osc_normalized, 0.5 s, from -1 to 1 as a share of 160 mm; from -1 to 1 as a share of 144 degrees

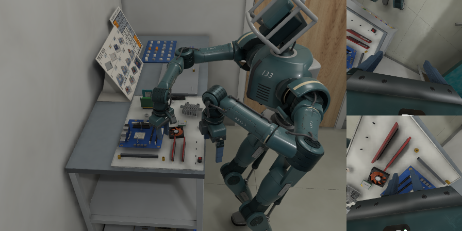R 527 -40 947, 0 -1 -100, 83 56 0, 31. L 413 262 1115, 0 0 -100, 0 100 0, 110. Base. Camera 724 1053 1916, -17 -77 -62, -97 25 -4

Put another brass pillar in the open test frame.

[0.096, 0.341, -0.211, 0.000, 0.000, 0.000, 0.43, 0.000, 0.000, 0.000, 0.000, 0.000, 0.000, -1.00, 0.000, 0.000, 0.000]
